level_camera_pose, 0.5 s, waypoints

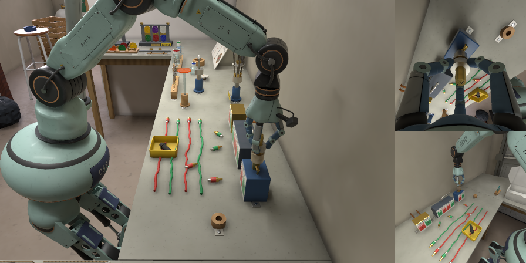R 177 444 662, 0 100 1, -100 0 -7, 31, tips 0 -23 145, 20 12 145, -22 12 146. Camera 618, 0 52 86, 100 0 0
R544611416500600501400500493031t500500500i500500500m500500500

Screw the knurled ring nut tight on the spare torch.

R544610416500600501400500502016t500514494i482490491m518489491
